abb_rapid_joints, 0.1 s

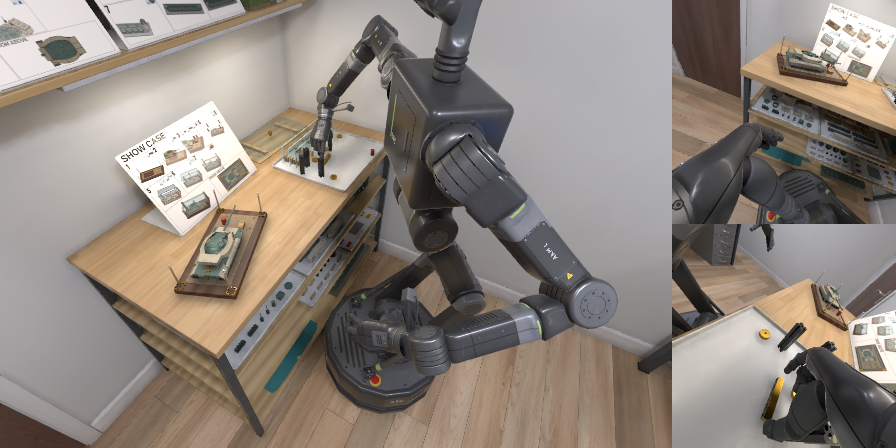R joints 30 96 -84 85 -22 49 61, 194 -518 38, -8 4 -100, 46 89 0, 50, tips 15 3 124, 15 91 125, 6 44 74, -10 40 66, -22 39 60. L joints -50 26 27 123 86 -63 -6, 153 257 55, -21 -72 -66, -97 9 21, 96, tips 15 12 123, 21 -106 124, 4 -106 125, -13 -107 122, -28 -104 102. Torso joints 395. Base. Camera 304 679 804, -9 -71 -70, -99 12 1
T_ROB_R: MoveAbsJ [29.8,96.0,-84.2,85.5,-21.7,49.0,61.1], vmax, fine, tool0;
T_ROB_R: g_MoveTo 49.6;
T_ROB_R: Set_thumb [15.2,2.6,124.3];
T_ROB_R: Set_index [15.2,90.6,125.2];
T_ROB_R: Set_middle [5.9,43.7,74.3];
T_ROB_R: Set_ring [-10.1,40.5,66.3];
T_ROB_R: Set_little [-21.6,39.4,59.7];
T_ROB_L: MoveAbsJ [-50.2,26.4,26.9,122.8,86.3,-63.3,-5.7], vmax, fine, tool0;
T_ROB_L: g_MoveTo 96.0;
T_ROB_L: Set_thumb [15.1,12.0,123.1];
T_ROB_L: Set_index [21.1,-105.7,124.2];
T_ROB_L: Set_middle [4.0,-106.2,125.3];
T_ROB_L: Set_ring [-12.5,-106.9,121.5];
T_ROB_L: Set_little [-28.1,-104.4,102.2];
Set_torso [394.8];
Set_base [0.0,0.0,0.0];

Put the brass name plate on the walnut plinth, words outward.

T_ROB_R: MoveAbsJ [29.3,94.0,-84.9,83.6,-20.8,48.4,59.7], vmax, fine, tool0;
T_ROB_R: Set_thumb [15.1,2.4,124.3];
T_ROB_R: Set_index [15.2,90.3,125.1];
T_ROB_R: Set_middle [5.9,43.6,73.6];
T_ROB_R: Set_ring [-10.2,40.5,66.4];
T_ROB_R: Set_little [-20.8,39.4,59.2];
Set_base [-0.2,-0.1,0.0];
